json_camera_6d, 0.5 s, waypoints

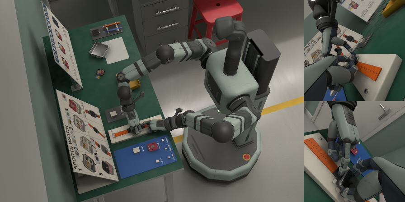R -75 128 1815, 6 52 85, 31 80 -52, 39, tips 12 13 104, 20 65 105, 4 65 105, -8 34 49. L 0 143 1831, -31 47 83, 95 21 23, 0, tips 28 -65 79, 24 -92 101, 5 -34 53, -9 -32 49. Base. Camera 1647, -6 -52 -85
{"right": {"position": [-0.075, 0.128, 1.815], "rotation": [0.948, -0.297, 0.115, 0.312, 0.798, -0.516], "gripper": 0.039, "thumb": [0.012, 0.013, 0.104], "index": [0.020, 0.065, 0.105], "middle": [0.004, 0.065, 0.105], "ring": [-0.008, 0.034, 0.049]}, "left": {"position": [0.000, 0.143, 1.831], "rotation": [0.070, -0.858, 0.509, 0.950, 0.213, 0.230], "gripper": 0.000, "thumb": [0.028, -0.065, 0.079], "index": [0.024, -0.092, 0.101], "middle": [0.005, -0.034, 0.053], "ring": [-0.009, -0.032, 0.049]}, "base": [0.000, 0.000, 0.000]}

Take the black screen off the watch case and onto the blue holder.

{"right": {"position": [-0.078, 0.125, 1.808], "rotation": [0.948, -0.296, 0.114, 0.311, 0.798, -0.516], "gripper": 0.025, "thumb": [0.017, 0.054, 0.088], "index": [0.017, 0.042, 0.099], "middle": [0.004, 0.042, 0.097], "ring": [-0.008, 0.036, 0.047]}, "left": {"position": [-0.002, 0.155, 1.841], "rotation": [0.056, -0.852, 0.521, 0.968, 0.173, 0.180], "gripper": 0.000, "thumb": [0.028, -0.065, 0.080], "index": [0.019, -0.083, 0.105], "middle": [0.005, -0.034, 0.053], "ring": [-0.009, -0.032, 0.050]}, "base": [0.000, 0.000, 0.000]}
